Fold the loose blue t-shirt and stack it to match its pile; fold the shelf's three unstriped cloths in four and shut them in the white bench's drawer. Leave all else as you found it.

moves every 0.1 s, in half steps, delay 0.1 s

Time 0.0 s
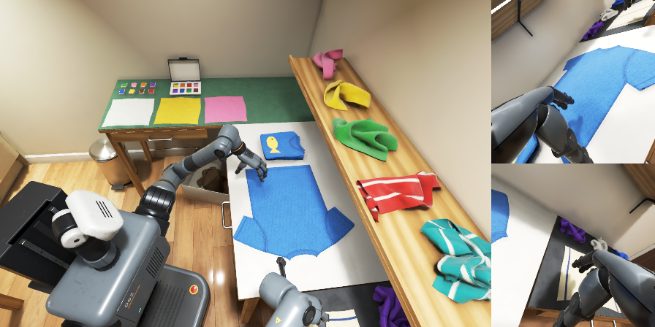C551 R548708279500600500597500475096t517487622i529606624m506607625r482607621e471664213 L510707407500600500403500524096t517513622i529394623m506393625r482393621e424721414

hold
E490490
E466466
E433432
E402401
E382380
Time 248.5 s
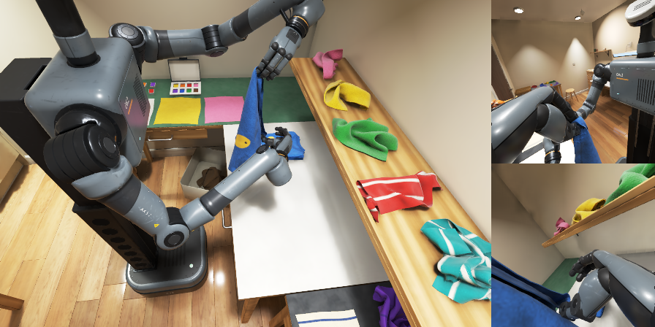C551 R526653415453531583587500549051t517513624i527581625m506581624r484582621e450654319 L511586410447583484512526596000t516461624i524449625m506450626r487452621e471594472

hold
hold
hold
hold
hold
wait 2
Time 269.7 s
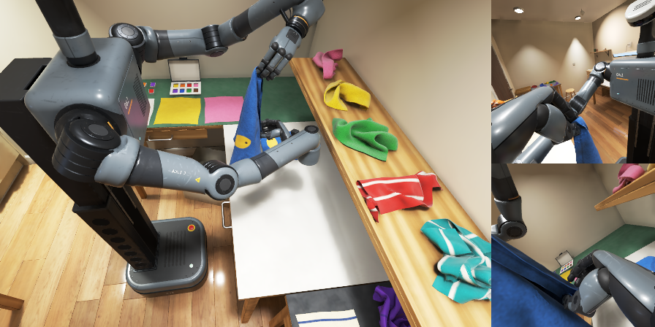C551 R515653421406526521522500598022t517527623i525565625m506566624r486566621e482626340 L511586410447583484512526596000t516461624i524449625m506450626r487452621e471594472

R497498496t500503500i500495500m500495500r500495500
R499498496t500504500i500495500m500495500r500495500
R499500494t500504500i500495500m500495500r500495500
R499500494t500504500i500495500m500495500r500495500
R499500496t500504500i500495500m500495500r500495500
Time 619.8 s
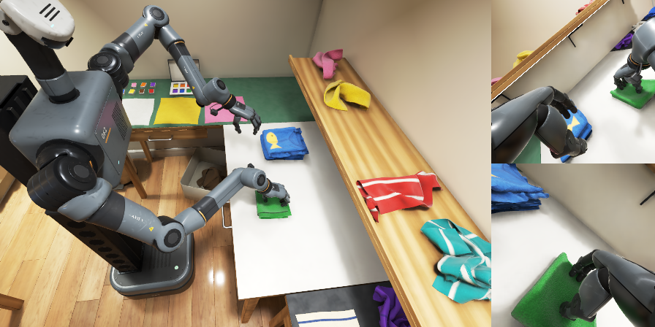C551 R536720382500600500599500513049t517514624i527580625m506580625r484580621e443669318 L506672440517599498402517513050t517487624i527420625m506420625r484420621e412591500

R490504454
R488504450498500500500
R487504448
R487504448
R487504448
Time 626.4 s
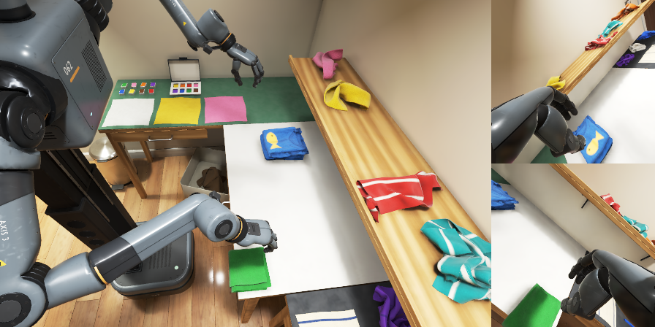C551 R509665316500600500599500517039t517519624i526575625m506575625r485575621e405612270 L503617447515599497403516521040t517481623i526425624m506425624r485425621e403540502

hold
hold
hold
hold
B503500501
B513500503
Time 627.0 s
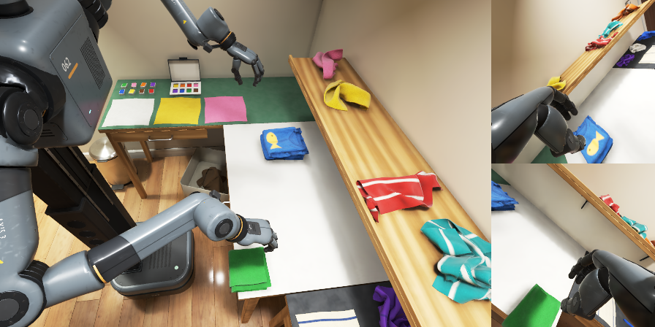C551 R509664316500600500599500517039t517519624i526575625m506575625r485575621e406612270 L503617447515599497403515521040t517481623i526425624m506425624r485425621e403539502

B527500507
B540500511
B548501514
B548501514
B542501511
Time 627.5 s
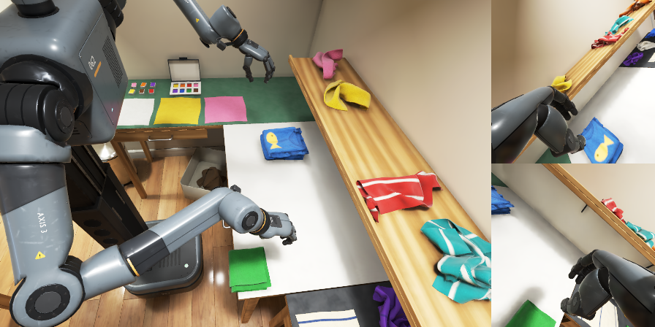C551 R530665324500600500598500521039t517519624i526575625m506575625r485575621e431612275 L520617455515599498403515517040t517481623i526425624m506425624r485425621e419539506

B531500506
B514500503
hold
B500500500
B502500500
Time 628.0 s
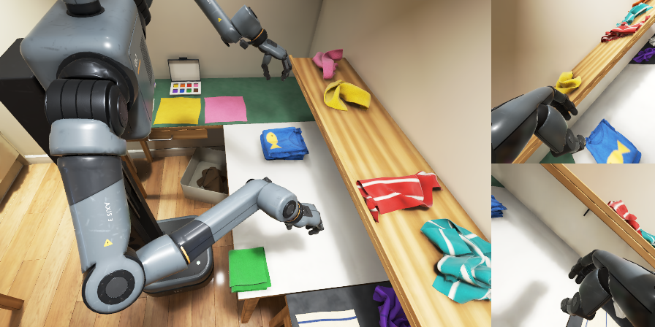C551 R542665328500600500597500522039t517519624i526575625m506575625r485575621e441612277 L529617459515599498402515516040t517481623i526425624m506425624r485425621e426539508

B503500500
B504500501
B506500502
B507500502
B507500502
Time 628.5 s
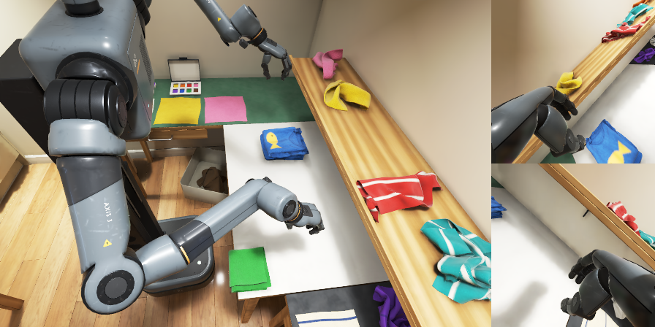C551 R545665329500600500597500523039t517519624i526575625m506575625r485575621e443612277 L532618460515599498402515515040t517481623i526425624m506425624r485425621e428539509

B507500502
B508500503
B509500503
B509500503
B510500503
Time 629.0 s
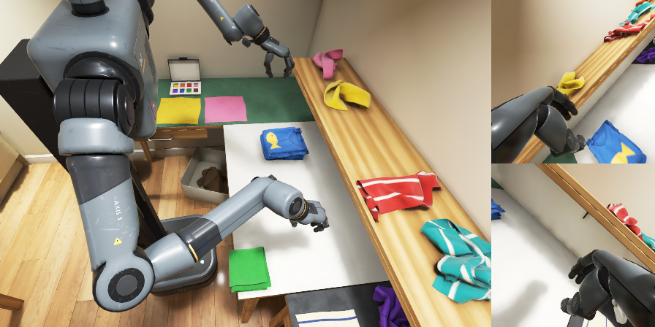C551 R549664331500600500597500523039t517519624i526575625m506575625r485575621e449612279 L534617462515599498402516514040t517481623i526425624m506425624r485425621e431539510

B510500503
B510500503
B511500502
B511500503
B510500503
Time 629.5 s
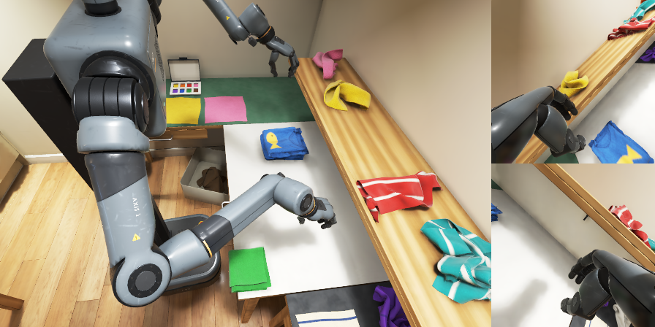C551 R555664334500600500597500524039t517519624i526575625m506575625r485575621e456612280 L539617464516599498402516513040t517481623i526425624m506425624r485425621e435539511

B510500503
B510500502
B510500502
B509500502
B508500502
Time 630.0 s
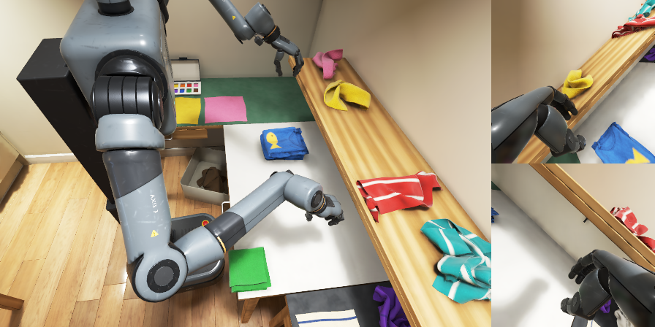C551 R561664337500600500597500525039t517519624i526575625m506575625r485575621e462612282 L544617467515599498402516512040t517481623i526425624m506425624r485425621e439539513

B508500502
B508500502
B506500502
B505500502
B505500501
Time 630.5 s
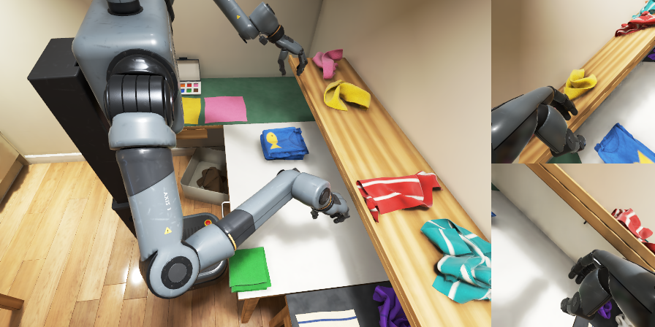C551 R565665339500600500597500526039t517519624i526575625m506575625r485575621e466612283 L547617469515599498402515512040t517481623i526425624m506425624r485425621e442539514

B504500501
B502500501
B501500500
hold
B501500500
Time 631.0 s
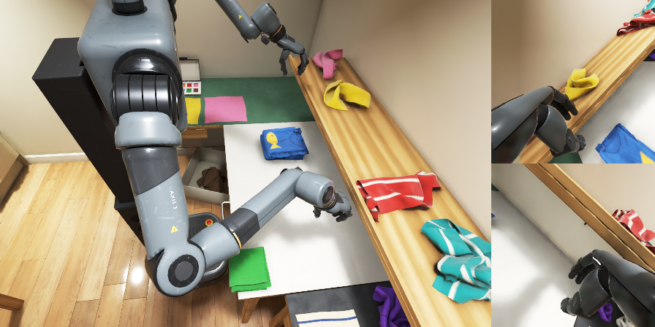C551 R567664339500600500596500526039t517519624i526575625m506575625r485575621e468612283 L548617470515599498402515511040t517481623i526425624m506425624r485425621e443539514

B502500500
B503500500
B503500501
B504500501
B504500501
